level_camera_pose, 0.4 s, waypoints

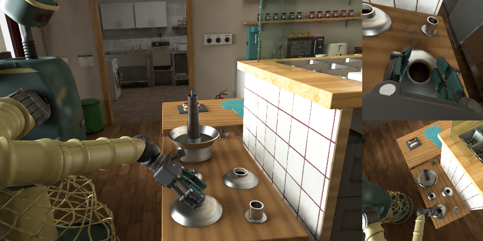R 29 482 687, 75 64 -17, -22 0 -98, 59. Camera 541, -1 32 95, 100 4 0
R507620422575564483478500402059

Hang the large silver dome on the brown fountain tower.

R508587438576565489486500401048
